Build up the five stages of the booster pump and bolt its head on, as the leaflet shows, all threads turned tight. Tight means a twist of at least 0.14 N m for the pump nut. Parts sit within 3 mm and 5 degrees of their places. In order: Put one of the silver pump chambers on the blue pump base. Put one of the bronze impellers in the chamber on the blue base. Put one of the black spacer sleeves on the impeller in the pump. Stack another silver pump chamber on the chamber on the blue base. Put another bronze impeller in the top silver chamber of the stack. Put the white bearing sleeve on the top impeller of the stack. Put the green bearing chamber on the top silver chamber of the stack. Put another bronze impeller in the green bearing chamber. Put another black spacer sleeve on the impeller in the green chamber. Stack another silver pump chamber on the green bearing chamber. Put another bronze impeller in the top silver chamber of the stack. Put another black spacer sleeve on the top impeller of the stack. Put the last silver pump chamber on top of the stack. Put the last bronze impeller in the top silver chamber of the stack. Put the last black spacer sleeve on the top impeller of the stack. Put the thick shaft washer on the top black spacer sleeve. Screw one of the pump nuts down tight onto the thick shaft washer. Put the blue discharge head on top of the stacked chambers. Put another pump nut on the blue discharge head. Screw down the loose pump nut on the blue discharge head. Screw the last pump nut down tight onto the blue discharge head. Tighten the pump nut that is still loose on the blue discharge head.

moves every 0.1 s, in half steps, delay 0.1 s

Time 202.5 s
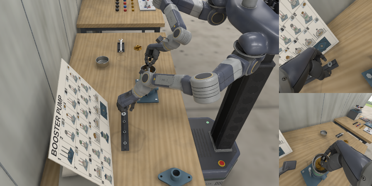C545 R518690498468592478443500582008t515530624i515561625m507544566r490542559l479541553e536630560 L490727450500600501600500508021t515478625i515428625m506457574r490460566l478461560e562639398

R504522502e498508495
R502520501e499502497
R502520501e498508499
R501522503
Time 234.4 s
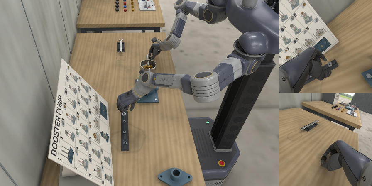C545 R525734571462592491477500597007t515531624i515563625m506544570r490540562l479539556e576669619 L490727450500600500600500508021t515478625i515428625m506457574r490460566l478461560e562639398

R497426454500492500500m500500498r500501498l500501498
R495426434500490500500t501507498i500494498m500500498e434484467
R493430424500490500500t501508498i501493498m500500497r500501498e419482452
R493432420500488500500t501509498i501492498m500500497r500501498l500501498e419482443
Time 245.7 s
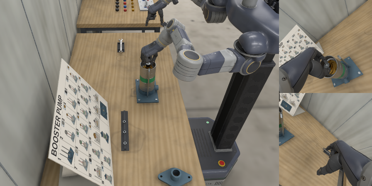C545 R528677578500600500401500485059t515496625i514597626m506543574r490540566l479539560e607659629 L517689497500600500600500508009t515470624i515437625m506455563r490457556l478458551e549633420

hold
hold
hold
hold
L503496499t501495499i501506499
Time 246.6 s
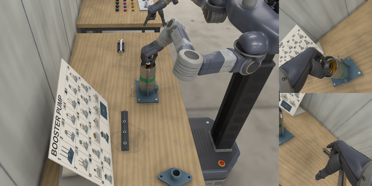C545 R528677578500600500401500485072t515488623i515605624m506543574r490540566l479539560e607659629 L517689497500600500600500508011t515471624i515436625m506455563r490457556l478458551e549632420

L503460497t500505500i500495500m500500502r500501502l500501501e507476499
R503498497 L503458499i500495500m500503504r500503503l501503503e506478501
L503466499m500502507r500502506l500501504
L501480498m500502508r500501504l500501503
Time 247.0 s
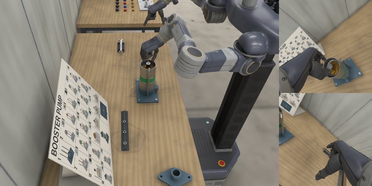C545 R528677578500600500401500485072t515488623i515605624m506543574r490540566l479539560e606660629 L517682497500600500600500508018t515476624i515431625m506455564r490458557l478459552e550628420

Lm500500506r500500503l500499504
Lm500500502r500500502l501501504
L503500497m500500502r500500502l501501504
Lm500499502r500500502l500500501
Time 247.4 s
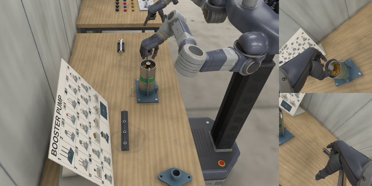C545 R528677578500600500401500485072t515488623i515605624m506543574r490540566l479539560e606659629 L517679497500600500600500508019t515477624i515429625m507457572r490460562l478460557e550627420

Lt500504501i500495501r500500502
Lt499514502i499483502r500500502
Lt500526501i500472500r500500502
Lt500530498i500472497l501500501
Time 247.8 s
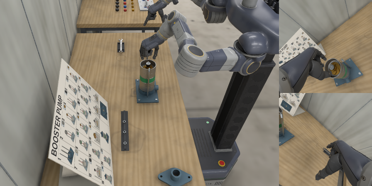C545 R528677578500600500401500485072t515488623i515605624m506543574r490540566l479539560e606659629 L517679497500600500600500508033t515485626i515418627m507456574r490460565l478460558e550627420

Lt501522496i501481496
Lt500511497
Li500497499l500501501
hold
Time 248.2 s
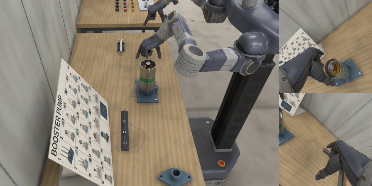C545 R528677578500600500401500485072t515488623i515605624m506543574r490540566l479539560e606659629 L517679497500600500600500508071t515511623i515395624m507456574r490460566l479460559e550627420

Lt500501500
hold
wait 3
L490500473t500495502i500511502
L479504446t500488501i500518498
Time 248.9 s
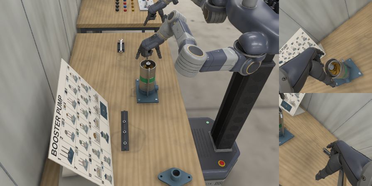C545 R528677578500600500401500485072t515488623i515605624m506543574r490540566l479539560e606659629 L517679497500600500600500508072t515512623i515394624m507456574r490460566l478461560e550627420

L472512427t500489501i500516497e531514437
L468520417500502500500t500489499i500513488e538520432
L468534417t500491495i501512485e539524439
L468546421t500488488i501511487
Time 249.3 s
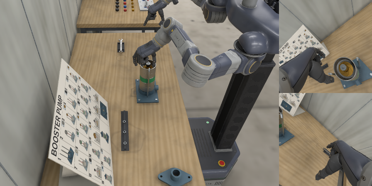C545 R528677577500600500401500485072t515488623i515605624m506543574r490540566l479539560e606659629 L511682482500600500600500507050t515500624i515414620m507456574r490460566l478461560e556631407

L469556428t501488484i502510494
L472562432t501489487i501509499
L475568435t501488493i501510500e529538465
L476570438t501490497i501505500e526538472
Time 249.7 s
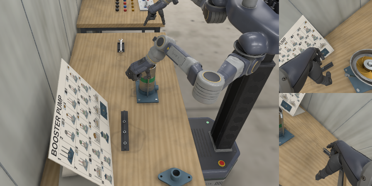C545 R528677578500600500401500485072t515488623i515605624m506543574r490540566l479539560e606660629 L504694466501600500600500507028t516485609i517428608m507456574r490460566l478461560e564639396

L477570441499502502500t501489499i500504500e528540473
Re496504500 L477570441t500497500i500501500e525540479
L476570438t499503499i500504498m500500499r500500499l500500499e524538482
L476570438t500500499i500501500m500500501r500500501l501500500e518538489
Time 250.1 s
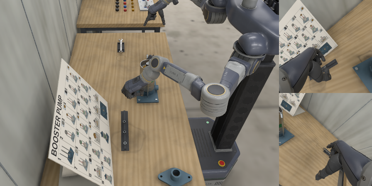C545 R528677577500600500401500485072t515488623i515605624m506543574r490540566l479539560e606660629 L498710453500600500600500506013t517473607i517435608m507456574r490460566l478461560e570648390

L477570441500500500500t501497500m500500501r500500501e518540491
L479562446t501496501r500500501e514532493
L483550457t501496500
L488536468t500499499i501503499m500500499r500500499
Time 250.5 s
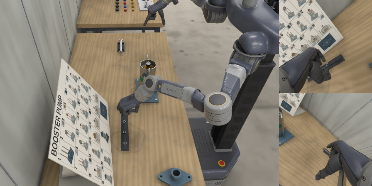C545 R528677577500600500401500485072t515488623i515605624m506543574r490540566l479539560e606660629 L492726440501600500600499506011t517473607i518436608m507457574r490460567l479461560e574655388

L494516484t500498500i500500499m499500500
L500504496t500499500
Li500499500
hold
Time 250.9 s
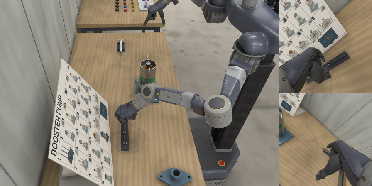C545 R528677577500600500401500485072t515488623i515605624m506543574r490540566l479539560e606660629 L490731436500600500600500506009t518470606i518436607m506457574r490460566l479461560e575658388

hold
hold
L502498501
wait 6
L494516499
L485534500t500496500i500504500
L488536501t500495500
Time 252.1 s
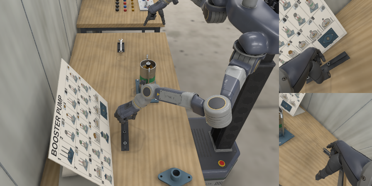C545 R528677577500600500401500485072t515488623i515605624m506543574r490540566l479539560e606660629 L490732436500600500600500506009t518470606i518436607m506457574r490460566l479461560e575659388

L497530501i500505500e491514509
L501516498i500505500
L502504501t500501500i500502500
Lt500502500i500502499m501500500
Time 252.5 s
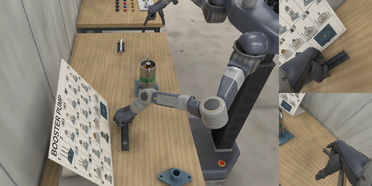C545 R528677577500600500401500485072t515488623i515605624m506543574r490540566l479539560e606660629 L488738436500600500600500506002t517465606i518440608m506457574r490460566l479461560e573662390

Lt501499499i501503497m501500497r500500497l500500498
Lt501497499i501505497l500500497
Lm500500497r500500497
L504496500t501495499i501505498m500500497r500500497l501500497
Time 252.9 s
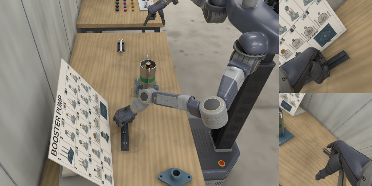C545 R528677577500600500401500485072t515488623i515605624m506543574r490540566l479539560e606660629 L488738436500600500600500506002t518466605i518441607m507457572r490460564l479461558e573662390

L505470503i501505498m500500497r500500497
L507440510500498500500m500500497r500500497l501499498
L515424529500486500500i501506498m500500497r500500497l500500498e488462501
L526420549500472500500t500495498m500500497l500500498e474466514
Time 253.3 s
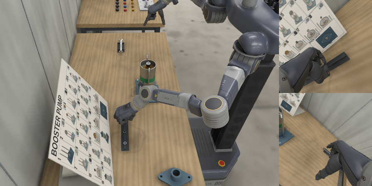C545 R528677577500600500401500485072t515488623i515605624m506543574r490540566l479539560e606660629 L488732437500600500600500506001t518465605i519442607m507457568r490460561l479461555e573659389

L532420563500466500500m500500497r500499497l500500498e461470526
L535422567500464500500e453464535
L534422569500462500500t501494498i501505498m500499498l500499499
L536422570500462500500
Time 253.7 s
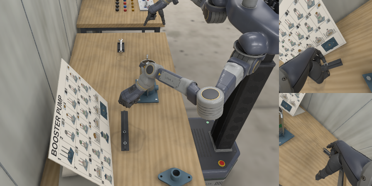C545 R528677577500600500401500485072t515488623i515605624m506543574r490540566l479539560e606660629 L495715449500600500596500530001t518465606i519443607m507457565r491459558l479460552e566651394

L537424572501462498500t501494497m500499498r499499499l500499499
L539428573501462498500e442468572
L540436576500464500500e445462587
L540442580498464499500r500498499l500499499e451442592
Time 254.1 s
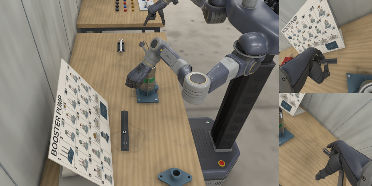C545 R528677577500600500401500485072t515488623i515605624m506543574r490540566l479539560e606659629 L502698465500600500583500556001t518465607i519443607m507455563r490459557l479459551e554645407

L543448584499462497500e460424605
L544450586501462498500e473416611
L545460585500466500500e487424609
L542466577500468500500e498436600
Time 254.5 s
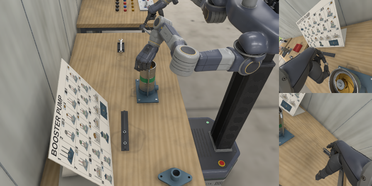C545 R528677578500600500401500485072t515488623i515605624m506543574r490540566l479539560e606660629 L511687483500600500564500577001t518465607i519444607m507455563r490457556l478458551e546630429

L530486554501472498500e499470574
L517508530501478498500e494502546
L508512510500488500500
hold
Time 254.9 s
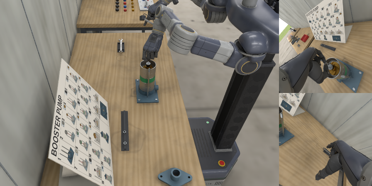C545 R528677578500600500401500485072t515488623i515605624m506543574r490540566l479539560e606660629 L518684496500600499546500589001t518465607i519444607m507455563r490457556l478458551e545622445

hold
hold
Lt501493496
hold
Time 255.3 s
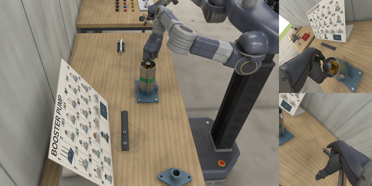C545 R528677578500600500401500485072t515488623i515605624m506543574r490540566l479539560e606660629 L518684497500600499545501589001t518465607i519444607m507455563r490457556l478458551e545622446

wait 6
L502500496
hold
Li500504499
hold
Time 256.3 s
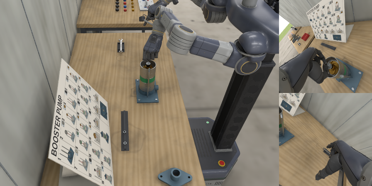C545 R528677578500600500401500485072t515488623i515605624m506543574r490540566l479539560e606660629 L518685496500600499545500589001t518465607i519444607m507455563r490457556l478458551e545622446

hold
L505510494e503494497
L505522489e505486498
L504518491e503492497
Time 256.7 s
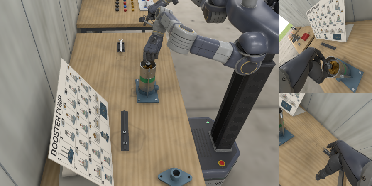C545 R528677578500600500401500485072t515488623i515605624m506543574r490540566l479539560e606660629 L518686496500600499545500589001t518465607i519443608m507455563r490457556l478458551e545622446

L504512495
L503512497
L502514496501500498500
hold
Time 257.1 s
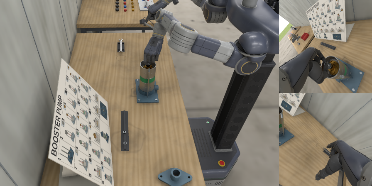C545 R528677578500600500401500485072t515488623i515605624m506543574r490540566l479539560e606660629 L518688495500600500545501589001t518464605i518442608m507455563r490457556l478458551e545621446

hold
hold
L503504499t501495498i501507496
hold
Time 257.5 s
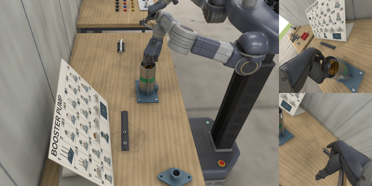C545 R528677578500600500401500485072t515488623i515605624m506543574r490540566l479539560e606660629 L518689495500600500545500589001t518464605i518441609m507455563r490457556l478458551e545622445

hold
hold
hold
L503492499
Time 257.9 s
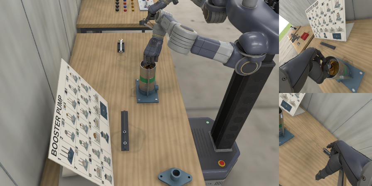C545 R528677578500600500401500485072t515488623i515605624m506543574r490540566l479539560e606660629 L518689495500600500545500589001t518465605i518442608m507455563r490457556l478458551e545622445

L503480499
L503476497
L503478497
hold
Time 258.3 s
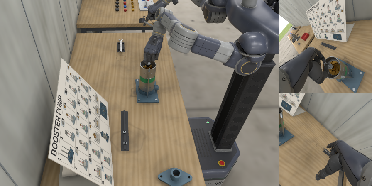C545 R528677578500600500401500485072t515488623i515605624m506543574r490540566l479539560e606660629 L518686495501600500545500589001t518466606i519443607m507455563r490457556l478458551e546620445

hold
hold
hold
hold
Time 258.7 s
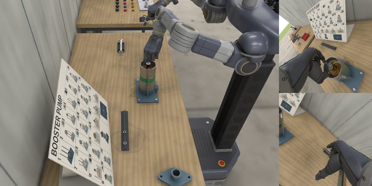C545 R528677578500600500401500485072t515488623i515605624m506543574r490540566l479539560e606660629 L518685495501600500545500589001t518466606i519443607m507455563r490457556l478458551e546620445

hold
L499486493500502500500
L495474482500504500500
L485480462502514501500
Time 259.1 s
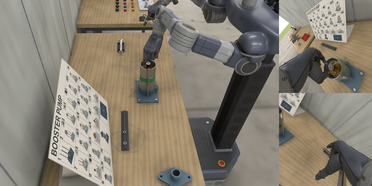C545 R528677578500600500401500485072t515488623i515605624m506543574r490540566l479539560e606660629 L518683494501600500546500589001t518466606i519443607m507455563r490457556l478458551e546619445

L473494439502524501500e510504430
L465506422500530500500
L463520419500532500500
L465538424499534502500
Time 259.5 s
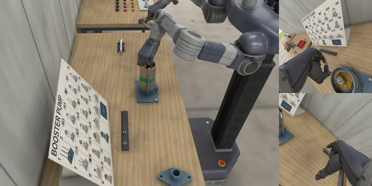C545 R528677578500600500401500485072t515488623i515605624m506543574r490540566l479539560e606660629 L512682483501600500559500580001t518466606i519443607m507455563r490457556l478458551e549619431

L468554430499534502500
L470564436502534501500e526526430
L472570436502534501500e528528436
L472574436500534500500e528534440
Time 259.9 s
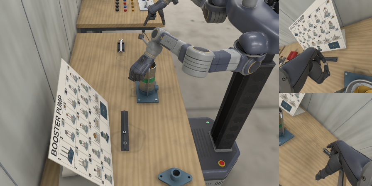C545 R528677578500600500401500485072t515488623i515605624m506543574r490540566l479539560e606660629 L503695466501600500580499560001t518466606i519443607m507455563r490457556l478458551e555623413

L472574436499534502500e531538442
L469572437501534503500e530542450
L471572438502534501500e530544454
L472572436502534501500e530542459
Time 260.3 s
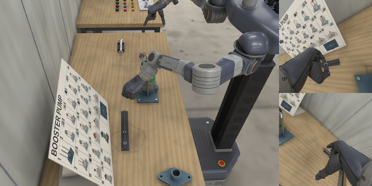C545 R528677577500600500401500485072t515488623i515605624m506543574r490540566l479539560e606660629 L496711452501600500593499537001t518466606i519443607m507455563r490457556l478458551e561631401

L471572438501532503500e527540466
L472568441499530502500
L475560449499528502500
L485548466502518501500
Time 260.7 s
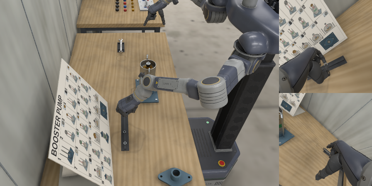C545 R528677577500600500401500485072t515488623i515605624m506543574r490540566l479539560e606660629 L490727439501600500599499513001t518466606i519443607m507455563r490457556l478458551e567640393

L493538481500508500500
L499528493499504502500
L500522500e493512506
L503516499e494510504
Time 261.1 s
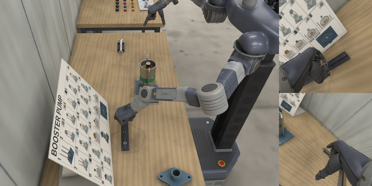C545 R528677577500600500401500485072t515488623i515605624m506543574r490540566l479539560e606660629 L488735436500600500600500506001t518466606i519443607m507455563r490457556l478458551e568646392

L502510501t500495498i500503499e497508503
L501506498t500498499i500501500
Lt500501500i500499500
Lt500502500i500498500
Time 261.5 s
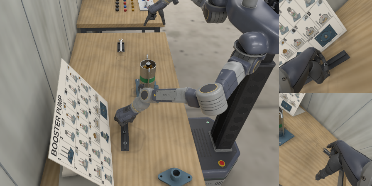C545 R528677577500600500401500485072t515488623i515605624m506543574r490540566l479539560e606660629 L488737436500600500600500506001t518466606i519443607m507455563r490457556l478458551e568647392

Lt500504500i499497499
Lt500505502i499496500
Lt500504501
Lt500501500i500497500m500501505r500501502l500501501
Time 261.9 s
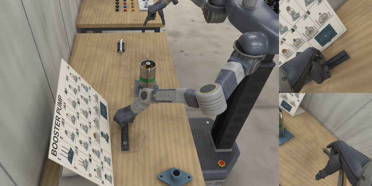C545 R528677577500600500401500485072t515488623i515605624m506543574r490540566l479539560e606660629 L488738436500600500600500506007t518469606i518440607m507455563r490457556l478458551e568648393

Li500498500m500501506r500502506l501502505
L502500501m500500506r500502504l500502504
L502502501i500499501m500500506r500503504l501501506
L502504501t499500500m500500506r500502504
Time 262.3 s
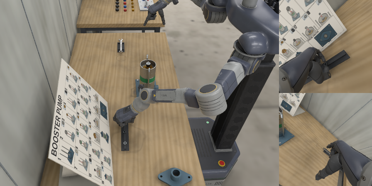C545 R528677577500600500401500485072t515488623i515605624m506543574r490540566l479539560e606660629 L488738436500600500600500506009t518470606i518437607m507456569r490459560l478460555e567648393

L503504499l501500504
Ll500500502
Lr500500502
Lr500499501l500500501
Lr500499501
Lr500499501
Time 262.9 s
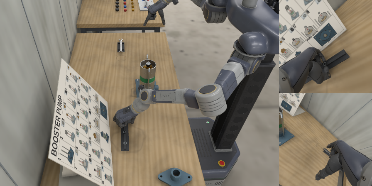C545 R528677577500600500401500485072t515488623i515605624m506543574r490540566l479539560e606660629 L488739436500600500600500506009t517470606i518436608m507456574r490460565l478461559e567648393

hold
Lt500496500i500504500
Lt500495500i500505500
Li500505500
Lt500497500i500505500
Lt500502500i500501500
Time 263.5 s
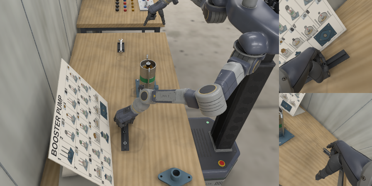C545 R528677577500600500401500485072t515488623i515605624m506543574r490540566l479539560e606660629 L488739436500600500600500506003t517467606i518440608m507456574r490460566l479461560e567648393

Lt501500499i501503498m500500499r500500499l500500499
Lt501497497i501504496m500500497r500500497l501500497
Lt501495497i501505497
Lm500500497r500500497
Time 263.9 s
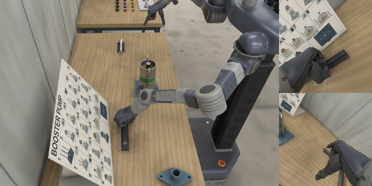C545 R528677577500600500401500485072t515488623i515605624m506543574r490540566l479539560e606660629 L488739436500600500600500506003t518467606i519442607m507456573r490460565l479461559e567648393

Lt500495498i501506498m500500497r500500497l501500498
Lm500500497l500500498
Lm500500497r500500497l500500498
Lm500500497r500500497l500500498
